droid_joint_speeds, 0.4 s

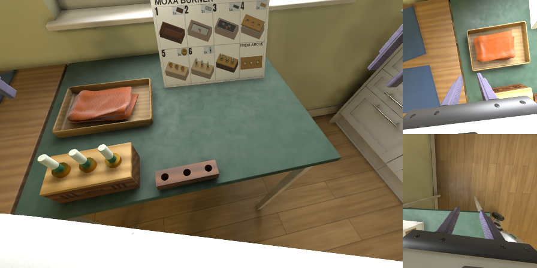R joints 99 42 -85 48 -92 103 -97, 582 -425 997, 0 0 -100, -97 -22 0, 60. L joints 103 88 -84 101 89 -100 29, 402 515 1002, 17 5 -98, 28 -96 0, 44. Torso joints 325. Base. Head 6 55. Camera 142 8 1283, 57 6 -82, 11 -99 0

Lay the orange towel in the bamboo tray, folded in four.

done
